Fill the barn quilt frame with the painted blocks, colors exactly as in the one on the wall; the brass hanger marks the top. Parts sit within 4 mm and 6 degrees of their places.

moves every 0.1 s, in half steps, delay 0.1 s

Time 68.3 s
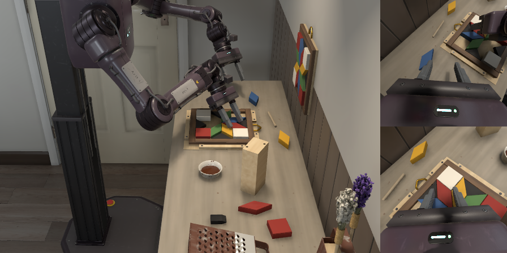C532 R535722604544575451426500433045e466677552 L540710662534573441414500450055e455657745

R497492495 L500498490
R495472495 L511498472
R489458483500494500509 L521500452
R478460452500484500500 L528502431
R466470424500476500500 L536502416498500498500
R457484410500470500500 L540502409
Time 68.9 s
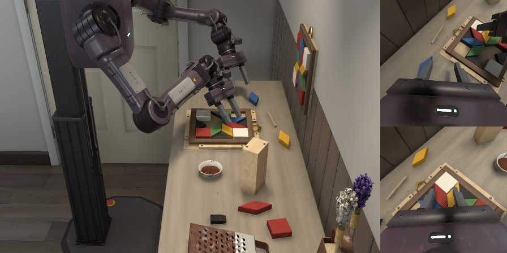C532 R531714594549575456434499425054e459676539 L548710648534573440414500450055e465664735

R454494405500468498500 L540502407
R454498407500468498500 L540502407
R455498412500470500500 L539502410
R458500416498472500500 L537502418498500500500
R462498424498472500500 L535500426
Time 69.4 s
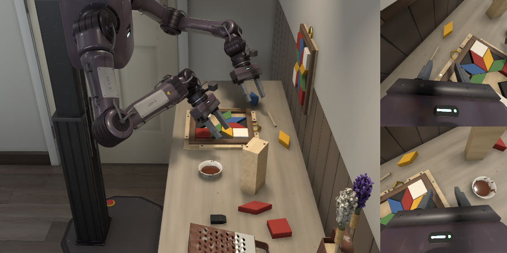C532 R520713571560575472457500410054e430663512 L558711624534572440413500450055e480667714

R463498428498474500500e420418447 L535502430498500498500
R461500429498476500500e465372439 L532502433
R467500431500476500500 L531502435
R470502436502478500500 L529502437
R471500438500478500500 L528502439
